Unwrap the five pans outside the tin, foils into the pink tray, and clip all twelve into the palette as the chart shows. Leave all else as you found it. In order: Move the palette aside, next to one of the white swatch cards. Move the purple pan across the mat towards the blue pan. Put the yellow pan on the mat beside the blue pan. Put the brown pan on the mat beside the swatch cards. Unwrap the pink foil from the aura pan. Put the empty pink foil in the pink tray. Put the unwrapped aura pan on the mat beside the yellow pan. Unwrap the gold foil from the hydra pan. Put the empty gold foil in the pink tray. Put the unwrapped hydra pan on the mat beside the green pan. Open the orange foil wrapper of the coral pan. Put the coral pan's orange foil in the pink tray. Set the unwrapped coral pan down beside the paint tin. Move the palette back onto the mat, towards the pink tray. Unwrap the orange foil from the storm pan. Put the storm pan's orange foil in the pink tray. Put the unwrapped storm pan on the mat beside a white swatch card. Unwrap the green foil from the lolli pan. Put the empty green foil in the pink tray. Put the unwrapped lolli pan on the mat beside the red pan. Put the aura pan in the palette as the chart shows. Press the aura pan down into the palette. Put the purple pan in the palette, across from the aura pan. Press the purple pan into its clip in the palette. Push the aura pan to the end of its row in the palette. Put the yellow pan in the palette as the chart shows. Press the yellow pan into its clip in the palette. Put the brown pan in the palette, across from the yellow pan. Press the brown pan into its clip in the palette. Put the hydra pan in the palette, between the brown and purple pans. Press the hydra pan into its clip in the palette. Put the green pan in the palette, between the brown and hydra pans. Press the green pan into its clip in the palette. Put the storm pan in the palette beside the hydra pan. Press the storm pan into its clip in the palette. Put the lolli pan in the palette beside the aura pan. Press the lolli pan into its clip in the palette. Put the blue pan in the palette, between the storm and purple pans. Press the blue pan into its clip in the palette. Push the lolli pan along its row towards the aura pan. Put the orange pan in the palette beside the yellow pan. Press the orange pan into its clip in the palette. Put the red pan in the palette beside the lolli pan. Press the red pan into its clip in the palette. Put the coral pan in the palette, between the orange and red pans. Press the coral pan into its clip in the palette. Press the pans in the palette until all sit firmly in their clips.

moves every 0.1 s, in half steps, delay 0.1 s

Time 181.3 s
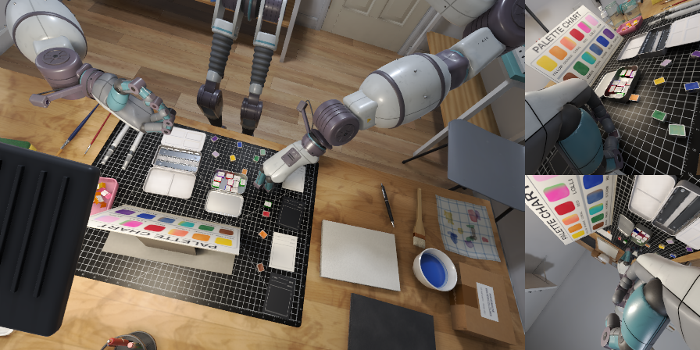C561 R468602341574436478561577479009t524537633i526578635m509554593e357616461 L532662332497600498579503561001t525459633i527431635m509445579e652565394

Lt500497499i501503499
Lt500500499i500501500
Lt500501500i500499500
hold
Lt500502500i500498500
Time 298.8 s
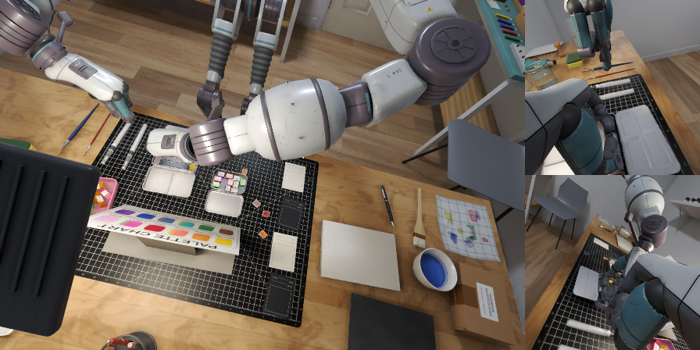C561 R437640358519598493591480463000t530554600i526560654m508554593e351610467 L464659351501594533600500496005t524461633i527425636m509446586e592565349

Lm500500503
Lm500500503
R502502499 L500498500
R516506496500502500500 L502480499500496500500m500500502
R532512492 L507464496497490499500
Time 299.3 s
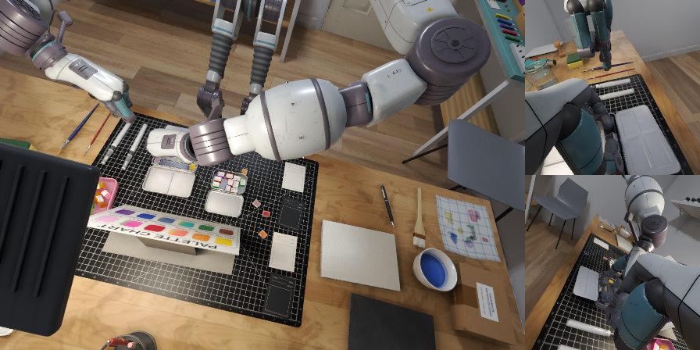C561 R437640358519598493591480463000t530554600i526560654m508554593e351610467 L464659351501594533600500496009t524463633i526421636m509446592e592565349

R550518486500504500500 L527462483496482500500
R561524482500506500500 L554474470495476498500e557454516
R573530480500508500500 L576486456492468498500e571450525
R580530479498508501500 L587490447492464498500e576448531
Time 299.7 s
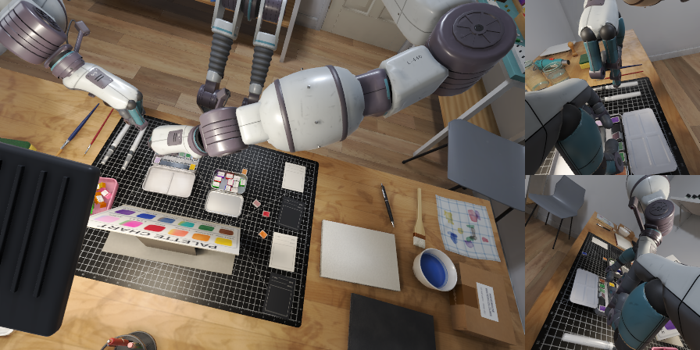C561 R446643356519598493590480461000t530554600i526560654m508554593e356615462 L469652348498595530600500507009t524463633i526421636m509446593e600558351

R570532482498506501500 L592494447492462498500e577452535
R558530484 L593494449492462498500e570454537
R540526489 L592494447491462496500
R528520493499502498500 L592494447491462496500
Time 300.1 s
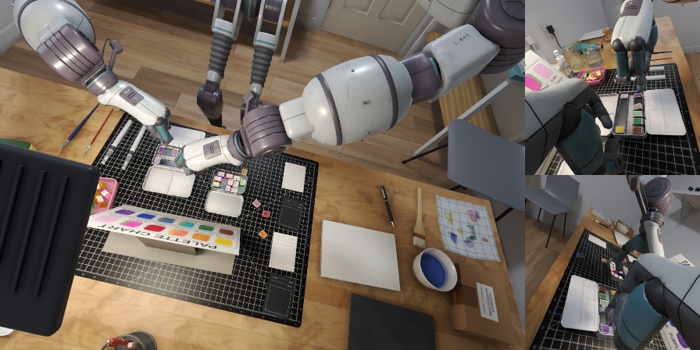C561 R460650352518598492588481457000t530554600i526560654m508554593e364623456 L487651336492597523594499534009t524463633i526421636m509446593e615547358

L592494447491462496500
R504504500 L592494447491464496500e566500550
L590496448491464496500e562508550
L588496449491464496500e558514550
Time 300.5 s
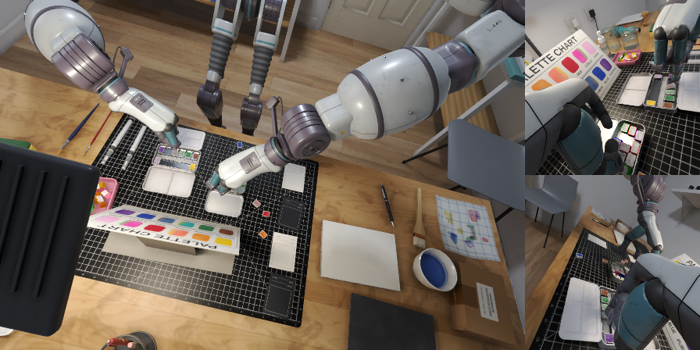C561 R464652351519598492588480456000t530554600i526560654m508554593e366625455 L506650325489598515582500558009t524463633i526421636m509446593e629545367

R500502500 L578498455493466495500e550518545
L567496461493472495500e539514538
L548498471494480497500e525508525
L532498480495486498500e517508518
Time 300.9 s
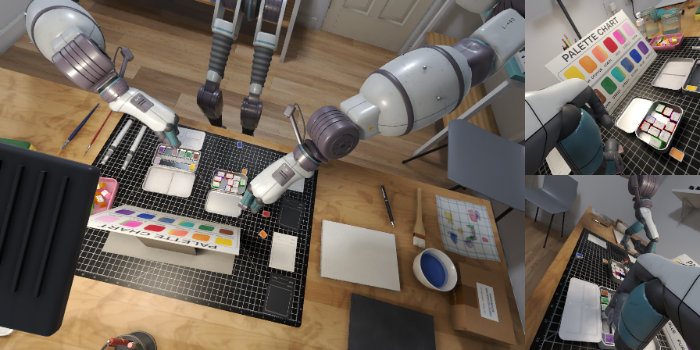C561 R464652351519598492588480456000t530554600i526560654m508554593e366625455 L522649315489599507566502575009t524463633i526421636m509446593e640547377

L517500489
L507500496
hold
hold
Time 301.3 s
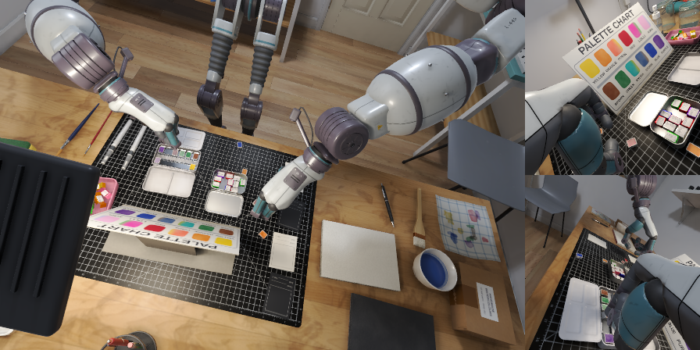C561 R464652351518598492588480456000t530554600i526560654m508554593e366625455 L527649312489599504561503579009t524463633i526421636m509446593e642548379

R500506500 L493516504500498500500
R501512497499500503500 L487534509
R501516497 L484550513501496497500
R501512497 L485552510
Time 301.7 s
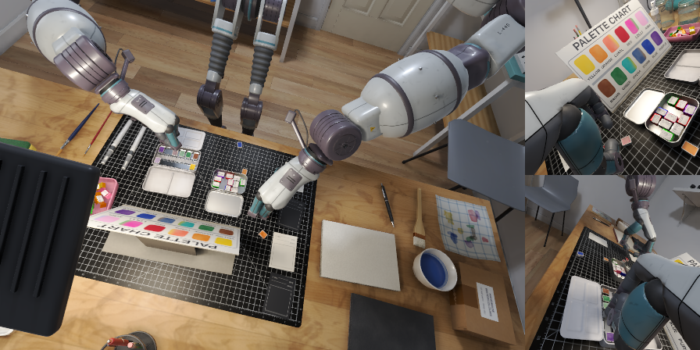C561 R464654351518598492588481456000t530554600i526560654m508554593e367625455 L525653313489599504560503580009t524463633i526421636m509446593e641550379

R499510498 L489546506
R499506498 L495534503e492518493
R499506498 L498516501e495506496
R499506498 Le499500498
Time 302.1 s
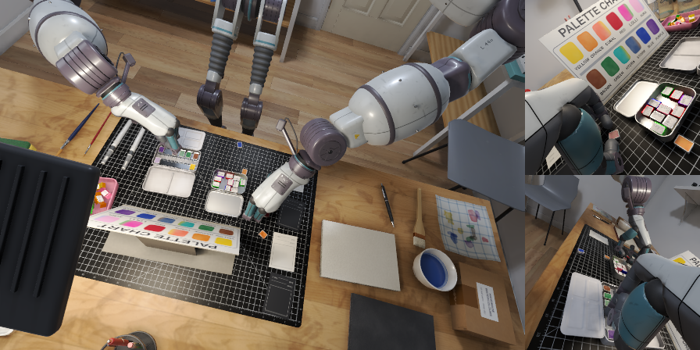C561 R464656350517598492588481456000t530554600i526560654m508554593e367626455 L523662314490599504559502581009t524463633i526421636m509446593e639556376

R499506498
R499508498
hold
R499508498
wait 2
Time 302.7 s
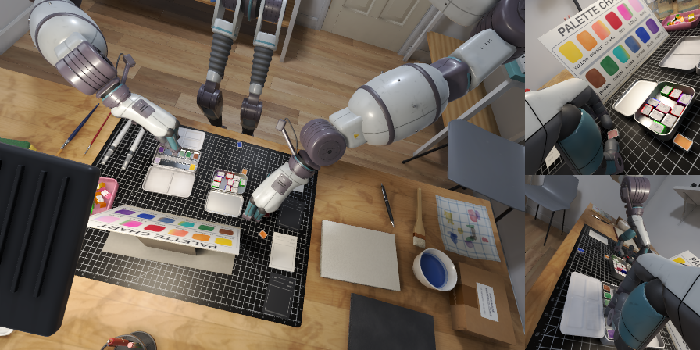C561 R464656350518598491588480456000t530554600i526560654m508554593e367626455 L523662314490599504559503581009t524463633i526421636m509446593e638556376

Lt500496500i500504500
Lt501495500i501506500
hold
Lt500497500i501506500
Lt500498500i501506500
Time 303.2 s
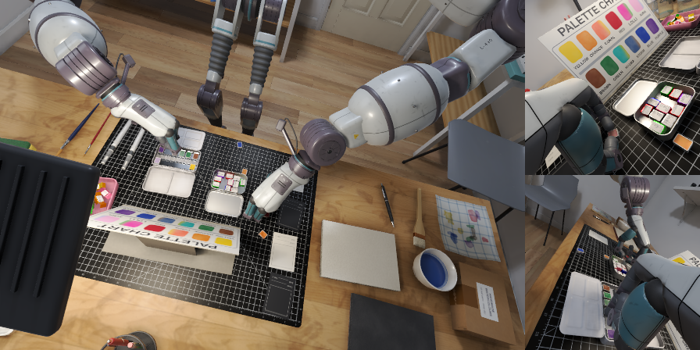C561 R464656350518598491588480456000t530554600i526560654m508554593e367626455 L523662314490599504559503581002t524459633i527427636m509446593e638556376

Lt500497500i501506500
Lt500500499i500501499
Lt500498498i500503497m500500498
R500498500 L500492500500502500500m500501496
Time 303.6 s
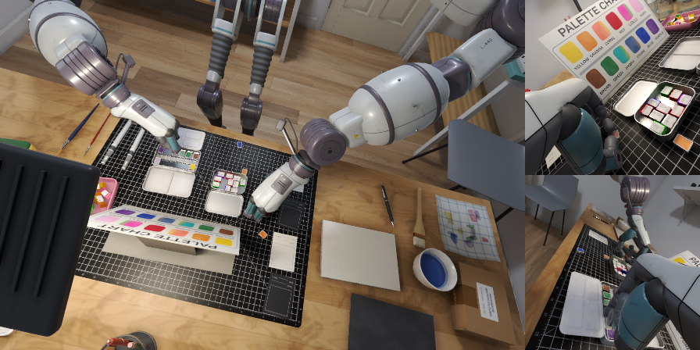C561 R464656350518598491588480456000t530554600i526560654m508554593e367626455 L523662314490599504559503581000t524458634i527430636m509446593e638556376

R500478500 L499474498497506499500t501495498i501505498
R481464506500498500500 L489458501494512497500m500500496
R449464515500496500500 L472454511493518495500m500500496
R417478523500494500500 L450464521490524494500m500500496e479480479
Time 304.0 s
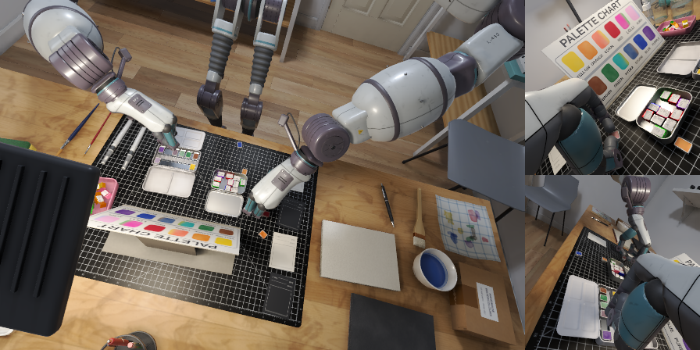C561 R461651351517598491588481457000t530554600i526560654m508554593e366625455 L522656315492600502564504577000t524458633i527430636m509446588e639553377

R397486529502492499500 L427482529485530494500m500500496e466492468
R397492529502492499500 L415498533483532494500e458502461
R409494525502494499500 L413504537484534493500m500500496
R428494519500496500500 L415500536483534494500
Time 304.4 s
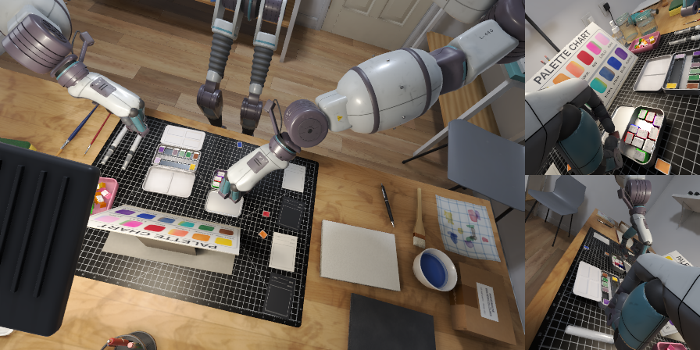C561 R441648356518598492590480462000t530554600i526560654m508554593e356615465 L507653320495600493579508561000t524458633i527430636m509446583e633552371

R448496513501496502500 L414500534483534494500
R470498507 L415502536484534495500m500499498e440504458
R486500503 L413502537484534495500e436502458
L413502537484534495500e434500459
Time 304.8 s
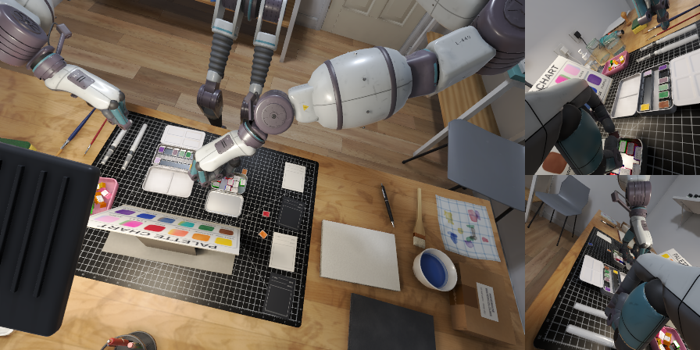C561 R432648359518598493591481464000t530554600i526560654m508554593e351610470 L490653327497598482591510539000t524458633i527430636m509446580e622553362

L413500537484534495500e428502460
L416500535483534494500e427502463
L418500534483532494500e425496464
L424502533484530495500m500499499e425496468
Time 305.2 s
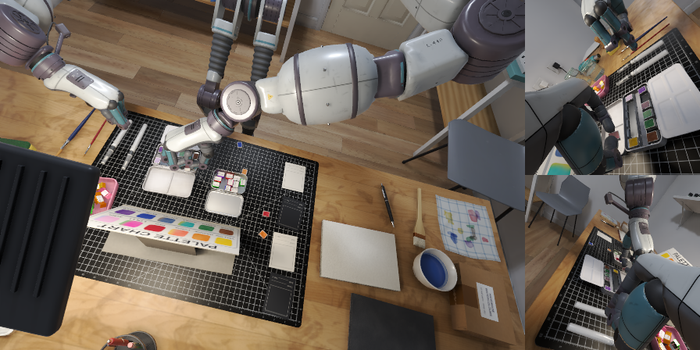C561 R431648359518598493591481463000t530554600i526560654m508554593e351610471 L472652334495595470598509515000t524458633i527430636m509445579e607553354

L433502528487526498500e435492474
L447498520490522499500
L463500516492516498500
L478500510
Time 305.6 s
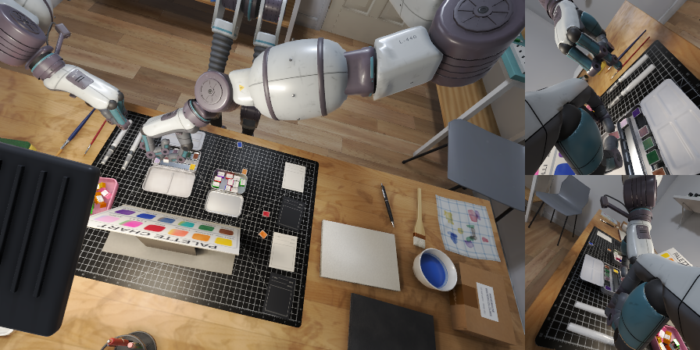C561 R431648359518598493591481463000t530554600i526560654m508554593e351610470 L459653339492592463600508496001t524458633i527430636m509444578e593551348

L489500506498504501500
L498500501
hold
hold
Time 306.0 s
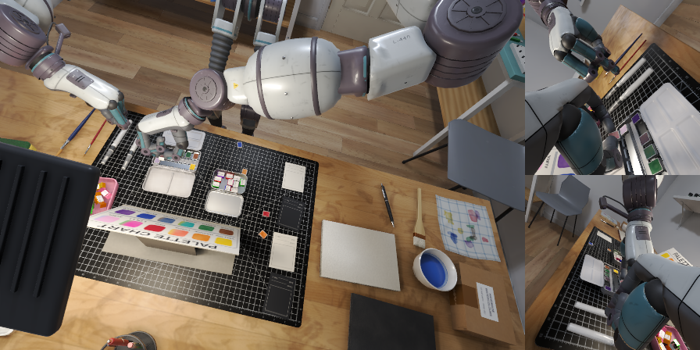C561 R432648359518598493591481463000t530554600i526560654m508554593e351610471 L457653340490592462599507493001t524458633i527430636m509444578e590552347

L502514499
L504526500501500497500
L504532500
L502524499
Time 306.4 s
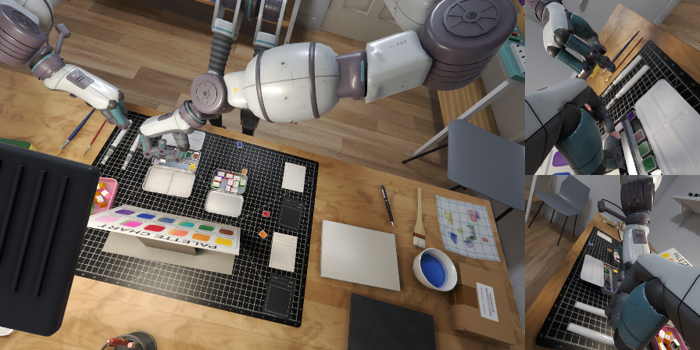C561 R432648359518598493591481463000t530554600i526560654m508554593e351610471 L458656340491592462600507493001t524458633i527430636m509444578e590553347

hold
L500504500
L500500500
hold
Lt500496499i500504498
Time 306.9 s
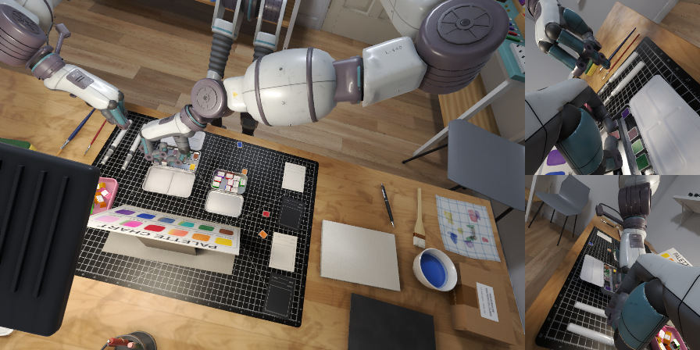C561 R432648359518598493591481463000t530554600i526560654m508554593e351610471 L458659340491592462600506493001t524458633i527430636m509444578e590556347

Lt500499499i500501499
Lt500501500i500499500
hold
Lt500501500i500498500
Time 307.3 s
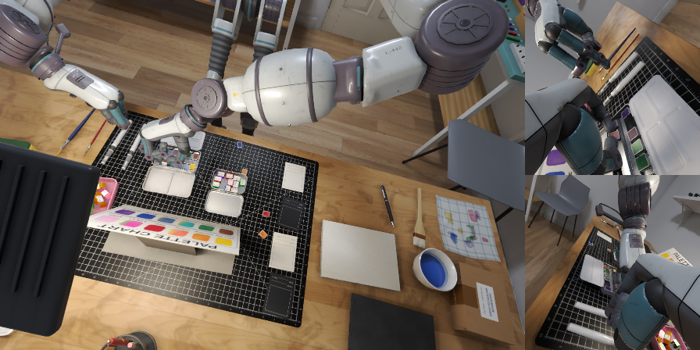C561 R432648359518598493591481463000t530554600i526560654m508554593e351610471 L458659340491592462600506493001t524459633i527430636m509444578e590556347

Lt500503500i499494500m500501505
Lt500506500i499492500m500500507
Lt500505500m500500507
Lt500502500m500500508
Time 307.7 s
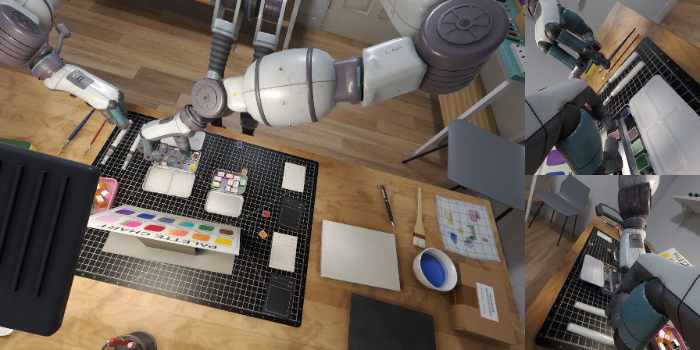C561 R432648359518598493591481463000t530554600i526560654m508554593e351610471 L458659340491592462600506493006t524462633i527424636m509445583e590556347

Lt500499500i500499499m500500506
L500496500m500501506
L503480501500498500500
R504500498 L509464504502496499500
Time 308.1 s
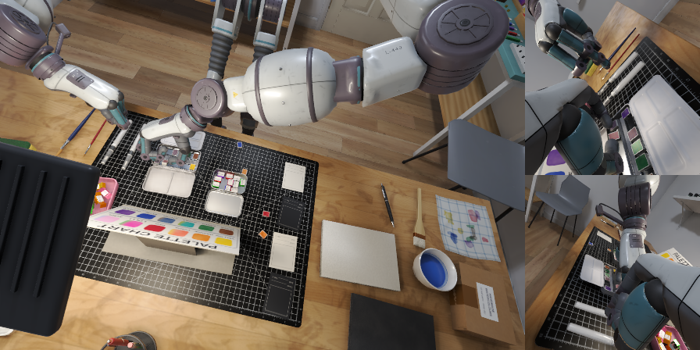C561 R432648359518598493591481463000t530554600i526560654m508554593e351610471 L458658340491592462600506493010t524463633i526421635m509445591e590556347

R515500490 L534464516504494500500e534466508
R530502479499502498500 L564476529506492499500
R548502467499504498500 L588488539508490498500
R564502458500506500500 L599490543509488500500
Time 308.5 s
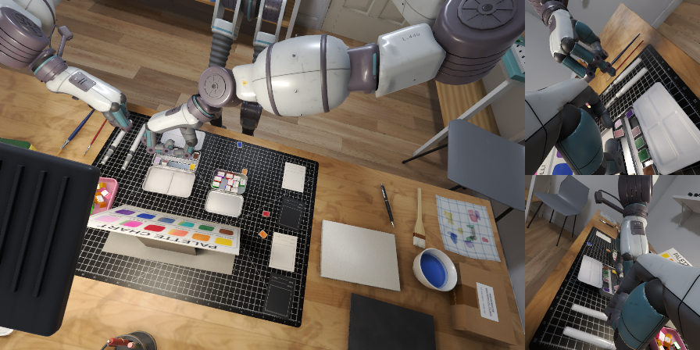C561 R434648357519598493591480463000t530554600i526560654m508554593e352611468 L465652343493593464600506498009t524463633i526421635m509446593e597551349

R573500450500508500500 L603490546509486500500e600496550
R576504447500508500500 L603492546510486497500e598492553
R569508451500506500500 L601492547510488497500e594486558
R556516460499504498500 L599492546510488497500e592488563
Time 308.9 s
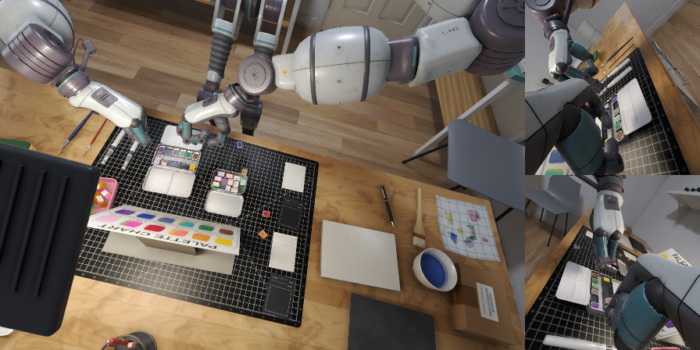C561 R448648347519598493589480459000t530554600i526560654m508554593e361619456 L486650352497595469600506507009t524463633i526421635m509446593e618550359

R540518473 L588492540508490498500e582486562
R525518484498502501500 L574494535508490498500e567486555
R511510491 L555496525
L536498516504496498500
